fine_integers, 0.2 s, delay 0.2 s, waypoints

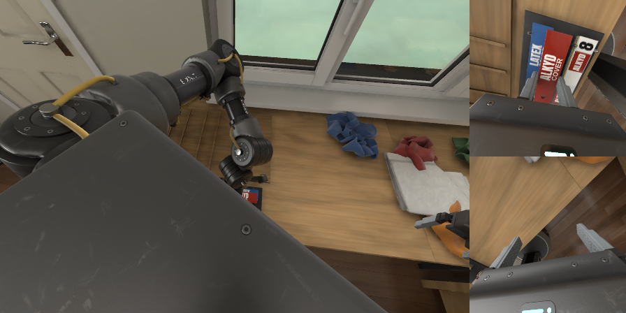R 517 -357 930, 0 0 -100, 0 -100 0, 110. L 274 183 822, 0 0 -100, -83 -55 0, 37. Head 40 60. Camera 101 43 1494, 38 32 -87, 64 -77 0
51698,-35696,93019,31413,-12,-24,11000,27388,18273,82216,-27676,14843,-75,3679,6971,10489

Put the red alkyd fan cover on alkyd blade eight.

51681,-35715,92992,31418,-225,-22,11000,23871,15430,81900,-27688,14938,-47,2779,6946,10480
